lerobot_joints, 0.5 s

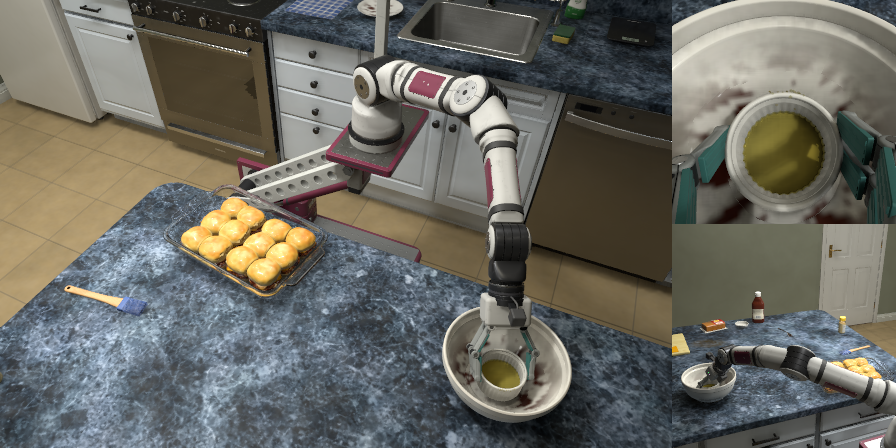R joints 29 68 -47 56 -133 -33 -4, 788 -648 62, 26 -57 -78, -91 -41 0, 88. Torso joints 432. Camera 739 -1241 968, -32 63 -70, 90 44 -1
{"j1.pos": 28.6, "j2.pos": 67.9, "j3.pos": -46.6, "j4.pos": 55.8, "j5.pos": -132.6, "j6.pos": -32.9, "j7.pos": -3.5, "grip.pos": 73, "t1.pos": 432.4}

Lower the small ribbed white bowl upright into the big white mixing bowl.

{"j1.pos": 29.3, "j2.pos": 68.3, "j3.pos": -44.2, "j4.pos": 56.0, "j5.pos": -134.5, "j6.pos": -31.0, "j7.pos": -2.7, "grip.pos": 65, "t1.pos": 433.6}
